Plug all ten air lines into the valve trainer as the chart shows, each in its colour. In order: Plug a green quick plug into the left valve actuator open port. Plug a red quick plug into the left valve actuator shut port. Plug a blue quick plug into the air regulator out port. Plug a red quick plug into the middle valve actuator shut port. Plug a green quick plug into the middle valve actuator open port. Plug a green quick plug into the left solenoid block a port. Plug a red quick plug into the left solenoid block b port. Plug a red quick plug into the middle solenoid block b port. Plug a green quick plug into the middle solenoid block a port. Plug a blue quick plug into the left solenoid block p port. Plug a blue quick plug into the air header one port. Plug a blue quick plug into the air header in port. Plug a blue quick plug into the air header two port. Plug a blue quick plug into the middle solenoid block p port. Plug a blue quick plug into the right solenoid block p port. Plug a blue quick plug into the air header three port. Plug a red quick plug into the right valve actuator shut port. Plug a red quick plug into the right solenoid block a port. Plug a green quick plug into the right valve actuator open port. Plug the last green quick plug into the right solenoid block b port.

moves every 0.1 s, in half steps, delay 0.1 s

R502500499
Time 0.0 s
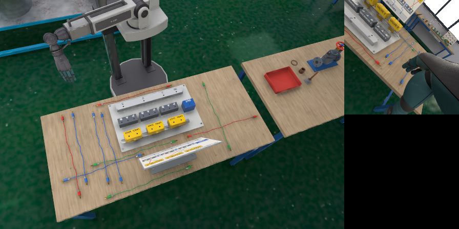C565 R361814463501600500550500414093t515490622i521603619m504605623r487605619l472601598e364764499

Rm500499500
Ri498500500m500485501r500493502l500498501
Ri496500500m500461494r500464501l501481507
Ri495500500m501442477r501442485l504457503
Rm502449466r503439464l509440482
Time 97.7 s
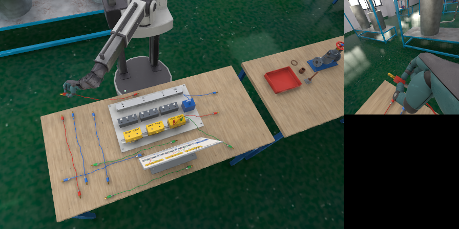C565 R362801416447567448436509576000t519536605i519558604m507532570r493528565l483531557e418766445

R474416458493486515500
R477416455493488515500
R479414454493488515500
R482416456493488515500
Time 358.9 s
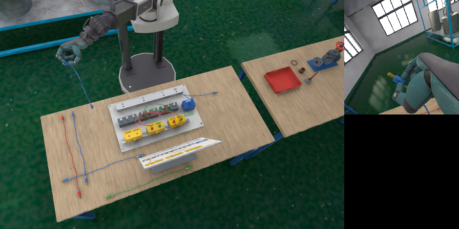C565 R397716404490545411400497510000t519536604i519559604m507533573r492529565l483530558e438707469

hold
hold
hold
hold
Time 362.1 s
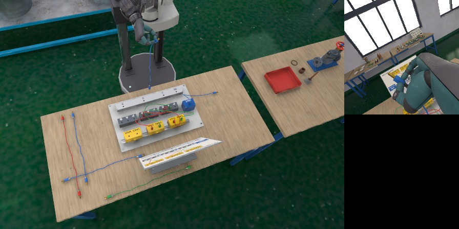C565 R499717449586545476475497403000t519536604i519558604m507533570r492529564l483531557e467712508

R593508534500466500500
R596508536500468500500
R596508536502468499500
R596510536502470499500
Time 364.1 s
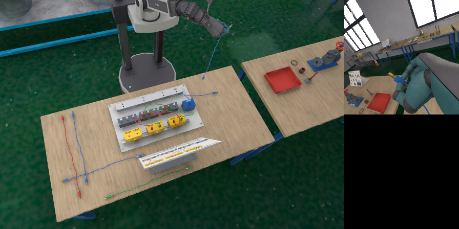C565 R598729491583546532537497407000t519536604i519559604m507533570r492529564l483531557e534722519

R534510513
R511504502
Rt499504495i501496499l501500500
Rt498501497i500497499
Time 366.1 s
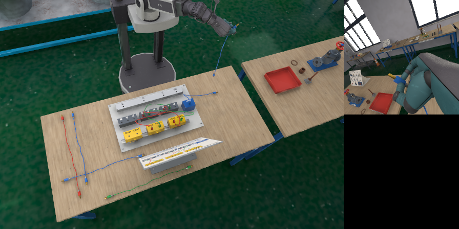C565 R604731494583546532537497407000t518535603i519559604m507533572r492529565l483531558e537723521

hold
hold
hold
hold
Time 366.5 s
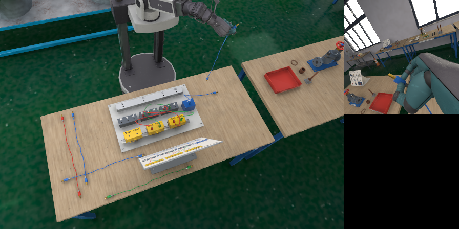C565 R604731494583546532537497407000t518535603i519559604m507533572r492529565l483531558e537723521

hold
hold
hold
hold
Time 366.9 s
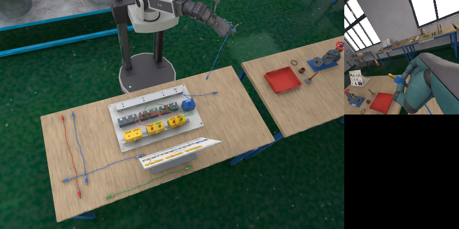C565 R604731494583546532537497407000t518535603i519559604m507533572r492529565l483531558e537723521

hold
hold
Rt501502498m500500501l501500502
hold
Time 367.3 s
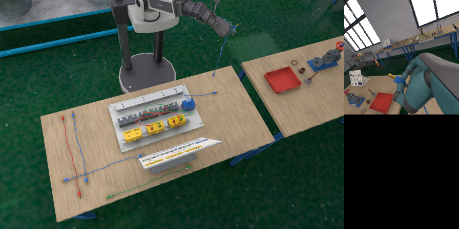C565 R604731494583546532537497407000t518535603i519559604m507533572r492529565l483531558e537723521

hold
hold
hold
hold
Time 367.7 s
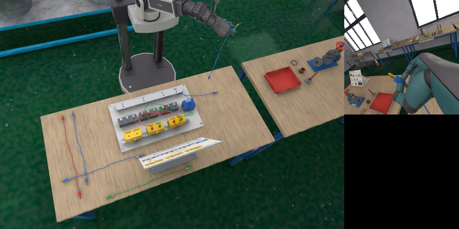C565 R604731494583546532537497407000t519535604i519559604m507532573r492529565l483531558e537723521

hold
hold
hold
hold
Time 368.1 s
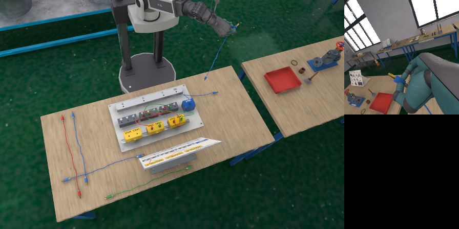C565 R604731494583546532537497407000t519535604i519559604m507532573r492529565l483531558e537723521

hold
hold
hold
hold
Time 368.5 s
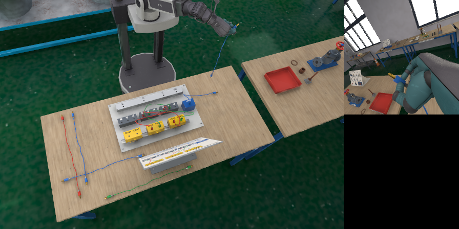C565 R604731494583546532537497407000t519535604i519559604m507532573r492529565l483531558e537723521

hold
hold
hold
hold
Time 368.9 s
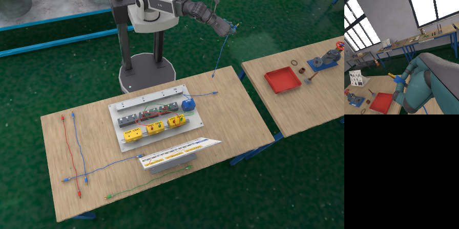C565 R604731494583546532537497407000t519535604i519559604m507532573r492529565l483531558e537723521

hold
hold
R493518492501502502500
R487538488502504506500
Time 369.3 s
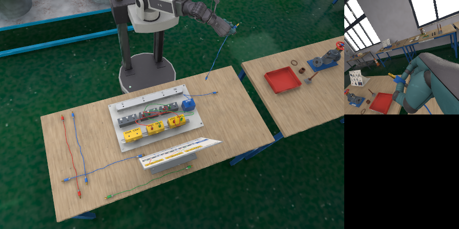C565 R604731494583546532537497407000t519535604i519559604m507532573r492529565l483531558e537724521

R484556478503506509500
R481570471502506512500t499502498i501496498
R478580461499508515500
R476582456497510520500t499503497i501495497m500500499r500500498l501500500
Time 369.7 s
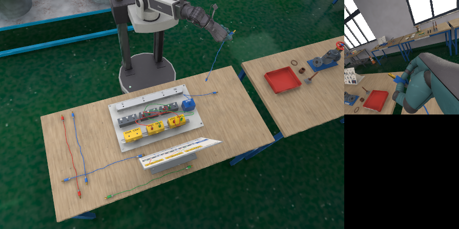C565 R601744489581551529533501406000t519535604i519559604m507532573r492529565l483531558e535732519

R474582452494512524500t500504497i501494497m500500498
R474580450492512524500t500505496l500500499
R471578449490512525500t500506495i502493496
R468576448488510526500t500507495i502492496m500500499
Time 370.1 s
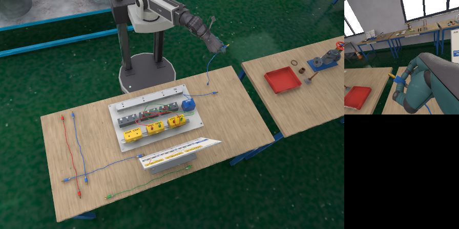C565 R595762479574564520526501403000t519536604i519559604m507532571r492529565l483531557e535740515

R466574446485510529500l501500500
R463572445484510531500
R461570446484508531500r500500499
R459568445484508531500
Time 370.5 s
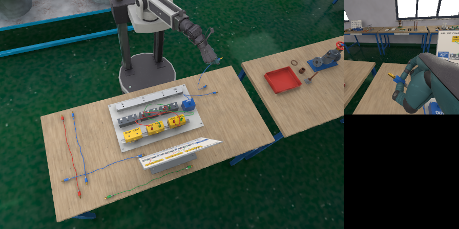C565 R587778468560579509520496402000t520536604i520558604m507532570r492529564l483531557e536748510

R454568444482506534500
R452566445479506535500
R451562446479504537500
R449560446478504540500
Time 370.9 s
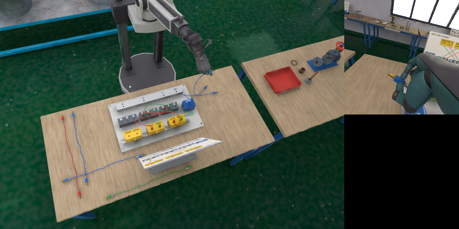C565 R577793457540592495518487402000t520536604i520558604m507532570r492529564l483531557e536756506

R444558446479502542500
R441556449478500544500
R440552451478498544500
R441550453478496546500
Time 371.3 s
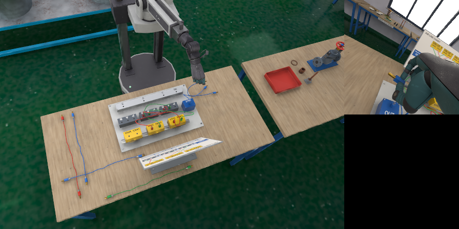C565 R564806446511598481523479405000t520536604i520558604m507532570r492529564l483531557e536765502

R441546455479494548500
R443542459479494548500
R445540465479492548500
R446538468481490547500
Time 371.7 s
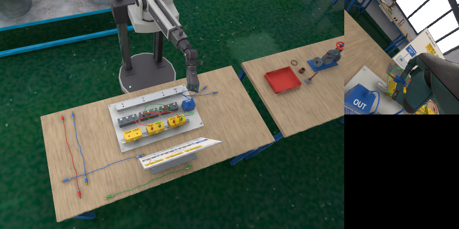C565 R551815437480592467535475410000t520536604i520558604m507532570r492529564l483531557e535774499

R449536471483490547500
R453536476483488547500
R457538481485486548500
R460540484487486547500t499506494i499494497
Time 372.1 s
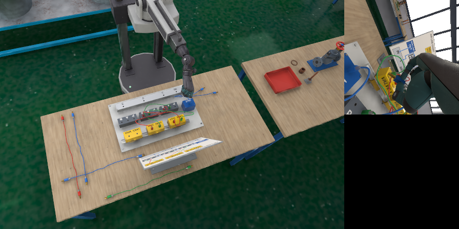C565 R540822431455576454551479416000t520536604i520558604m507532570r492529564l483531557e534785498

R464546488489484546500t499503496i499497499r499500499
R467552491494484547500t499502497i500498499
R471560496498484541500m500500501l501500502
R477566500500486534500m500500502
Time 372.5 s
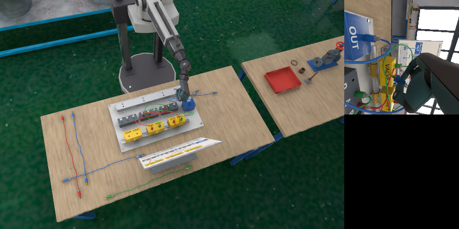C565 R532831429438555443565494424000t519536604i519559604m507532570r492529564l483531557e532798498

R484560504502492523500
R493548505505496513500
R497526503i500496498r500501500
R500510500
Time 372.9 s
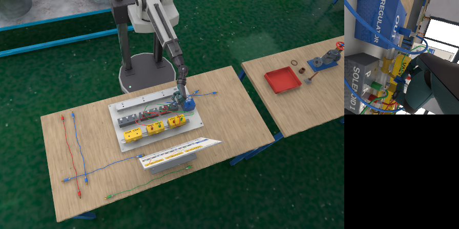C565 R529842430434546440569506428000t519536604i519559604m507532572r492529564l483530557e531806499

hold
R499500498
hold
hold
hold
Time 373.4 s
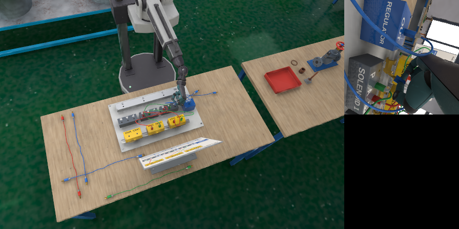C565 R529843430434546441569506428000t519536604i519559604m507532572r492530565l483531558e531806499

hold
R500500500
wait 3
R497510497
R495518498
R492520496499500498500
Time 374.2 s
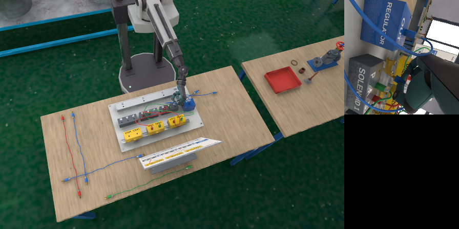C565 R529844430434546441569506428000t519536604i519559604m507532572r492530565l483531558e531807499

R495520498
R497518497
R499512498
R499510498
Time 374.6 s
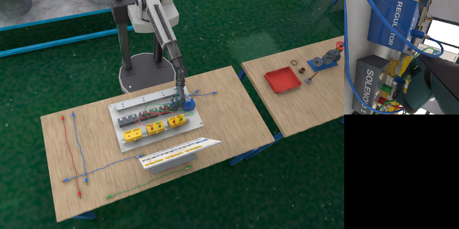C565 R528848429435547440569505428000t519536604i519559604m507532572r492530565l483531558e530810499

R500510500
R503508503
R506504506
R509502507
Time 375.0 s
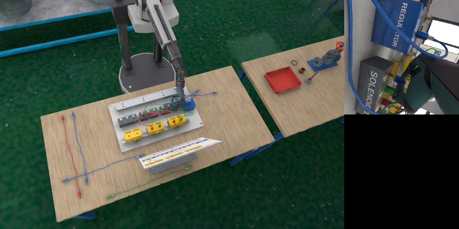C565 R528849430435547440569505428000t519536604i519559604m507532572r492530565l483531558e531812499

R509502507
R506506504
R501508502
hold
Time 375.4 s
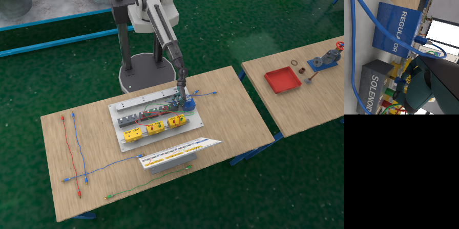C565 R530850431435547440569505428000t518536604i519559604m507532572r492530565l483531558e532812500

Rt500503497
Ri501495498m500500499r499499498l501500500
Rt500504496i501494497
Rt501507495i502491496
R499506496t501513491i503486492m500500501r500500499l501501501
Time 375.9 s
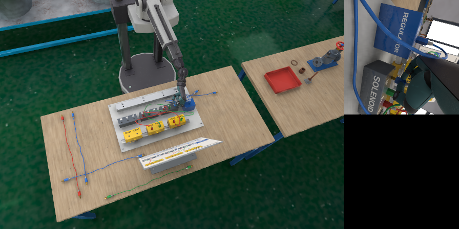C565 R530850432435547440569505428000t518536604i519559604m507532571r492529565l483530557e532812500

R499510496t502516488i504483488m499500500
R499514498m500500499l501500500
R499514498t502518487i504481487r500500498
R499512496
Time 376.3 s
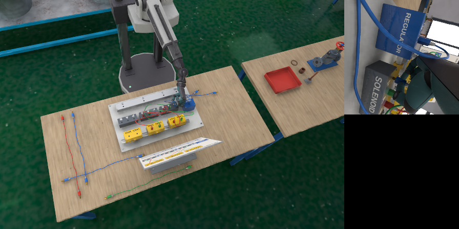C565 R530852432435547440569505428000t518536604i519559604m507532571r492529565l483531557e532814500

R499516496
R499518496
R499518496
hold
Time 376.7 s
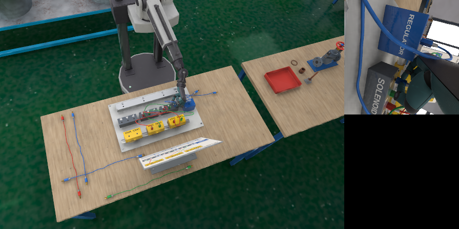C565 R530853432435547440569505428000t516537604i519559605m507532570r492529564l483530557e532815500

hold
R499502496
R499496496
R497494497
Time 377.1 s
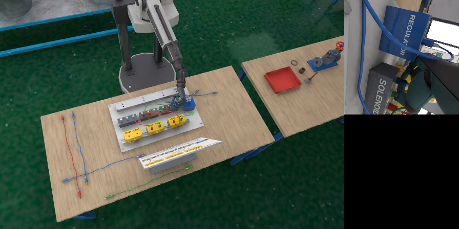C565 R530853432435548441569504428000t517536604i519559605m507532570r492529564l483530557e532815500

R497494499
R499494498
hold
hold
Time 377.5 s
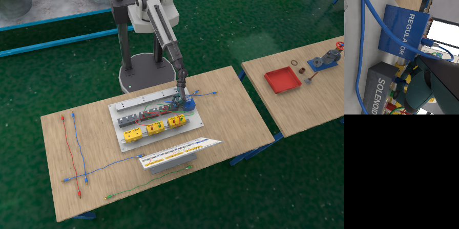C565 R530853431435547441569505428000t519536604i519559605m507532570r492529564l483530557e532814500

hold
R497500499
R497504499
R499508498
R499512498t502517488i504483488m500500499
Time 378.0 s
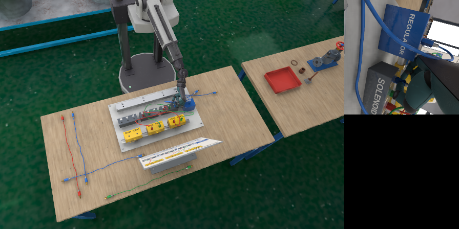C565 R530853431435546440569505428000t519536604i519559605m507532570r492529564l483530557e532815500

R499514498t502517487i504482487
R499518498t503518486i504481486
hold
R499514496t503517488i505480484
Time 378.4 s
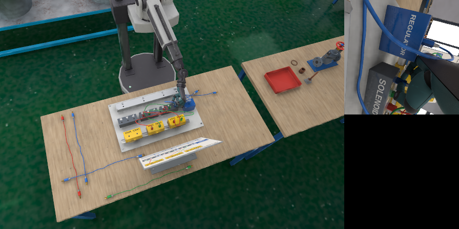C565 R530854432435547440569504428000t517537604i519559605m507532570r492529564l483530557e532815500

R499504496
R499496498
R499492498
R499492498t501516489i504482486
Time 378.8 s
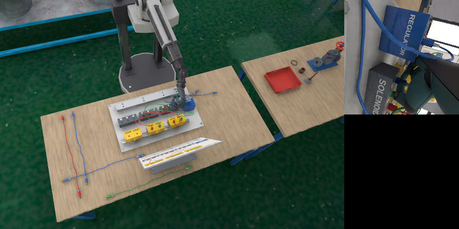C565 R530853431435548441569504428000t518536604i519559605m507532569r492529564l483530557e532814500

Rt501517488
Rt500518487i504481485
hold
hold
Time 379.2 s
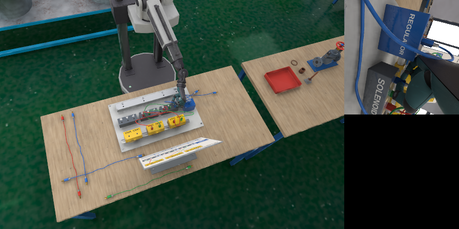C565 R530853431435547440569505428000t520536605i519558605m507532569r492529564l483530557e532814500

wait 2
Rt500510494i502490493r500500499
Rt500500499i500501500r500500501l500500501
Rt500499500r499500500l499500500
Rr500500499l501500500
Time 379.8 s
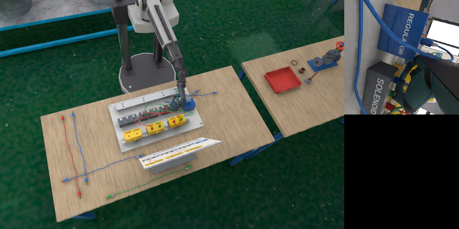C565 R530852431435547440569505428000t520535605i520559605m507532569r492529565l482530557e532814500

Rt499498500i499501500r500500499l501500500
Rl501500500
Rt500495501i499505501m500500501r500500501l500500501
Rt499493500i498509501m499501508r499501507l500501505
Rt499495499i499508500m499502509r499501506l500500507
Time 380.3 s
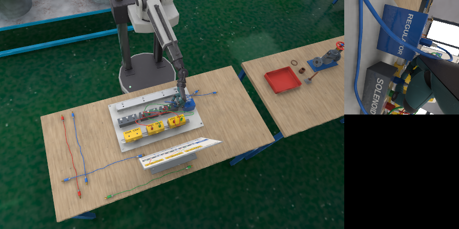C565 R530852431435547440569505428002t519531605i519563606m507532570r493529565l482530557e532814500

Ri499503499m499502509l500501509
Rt499500499m500503508r500500506l500501504
Rt499500500m500501503r500500505l500501502
R503498501i500499500m500501503r500500504l500501502
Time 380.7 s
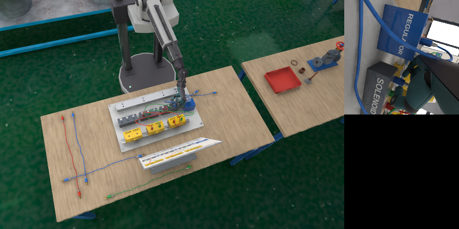C565 R530852431435547440569505428009t518528604i517568605m506535582r492530573l482531565e532814500

R506494506m500501503r499502503l500501506
R513488512
R521482518m500501503r500501502l500501502
R525474523l500500501
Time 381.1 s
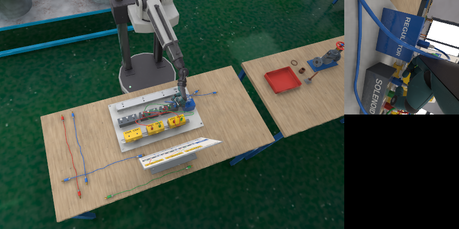C565 R532850434435547440569505428010t518528604i517568605m507536585r491531578l482532570e534812503

R526464525m500500502
R522468520
hold
hold
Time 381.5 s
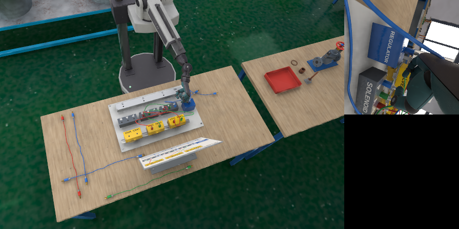C565 R537844438435547440569505428009t518528604i517568605m507536587r492531578l482532570e538807506

hold
R499500498
R498498501t500502500i500498500
R500488511499500498500i500499500
R501476525501498496500t500505498i501494497m500500498r500500498l501500499
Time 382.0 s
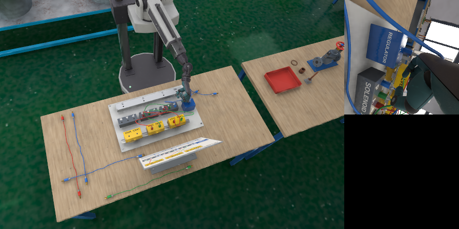C565 R537844438435547440569505428008t518528604i518567605m507536587r492531578l482532570e537806507

R499470549504498492500t500501500i500498500m499500500r500500499l500501501
R498474566508498487500t500501500i500499500
R522488573520500478500t500506498i501494497m500500499r500499498l501500499
R550502567530500470500t500499500i500499500m500500501r499500500l501500500
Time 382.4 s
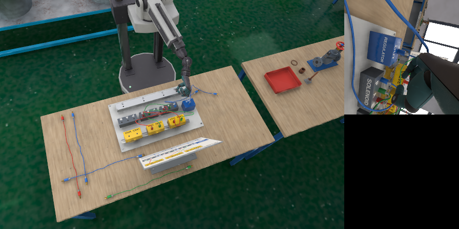C565 R538839450439554442570502429004t518531604i518564605m506536586r492531578l482532570e535799518

R563510556535498466500t500501500i500498500
R559512547537498466500t500498502i499503502r500500501
R552512539538500463500t500500501
R541510532536502464500l500500501
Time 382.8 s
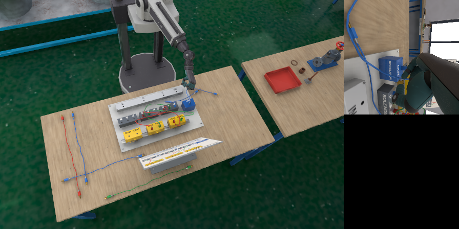C565 R551841462455578457571502430002t518532604i518562604m506536587r491531578l482532570e537792520

R528510524535502462500
R517512517535504462500
R507514512535506462500
R499516509533508461500
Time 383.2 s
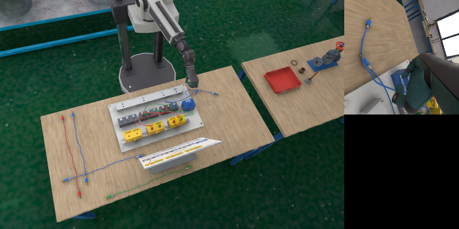C565 R558844469478595479570501428003t518532604i518563605m506536587r491531579l482532570e532789516

R492520507533510461500
R488522507533510461500
R491524510530510459500
R495526510526510461500
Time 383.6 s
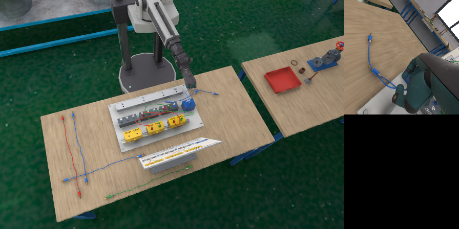C565 R557848472505600502565498424003t518532604i518563605m506536587r491531579l482532570e522793511

R511534502523506468500
R526542489519502476500
R530548472512502487500
R524548461508500497500
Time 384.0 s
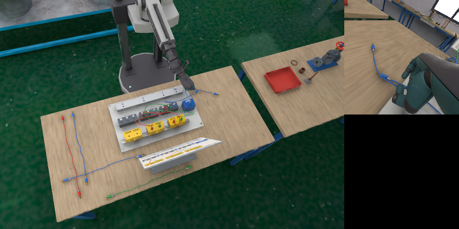C565 R561856472526595516561497421003t518532604i518563605m506536587r491531579l482532570e520803504

R518542466504500501500
R509536478504500501500
R503522490503500501500
hold
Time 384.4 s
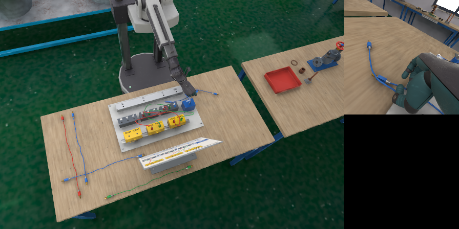C565 R565864467526594520561500421003t518532604i518563605m506536587r491531579l482532570e523809498

hold
hold
hold
B499505500
B498515500
